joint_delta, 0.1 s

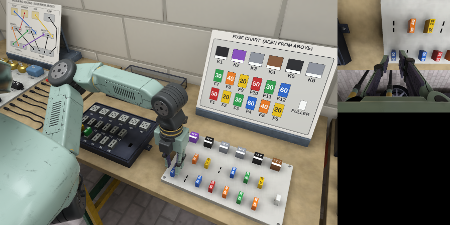R joints -40 107 68 132 62 93 -97, 497 -168 49, 0 0 -100, 2 -100 0, 26. Torso joints 584. Base. Camera 80 -411 675, 65 39 -65, 47 -88 -5

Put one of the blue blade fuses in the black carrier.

R500497508505508495499500
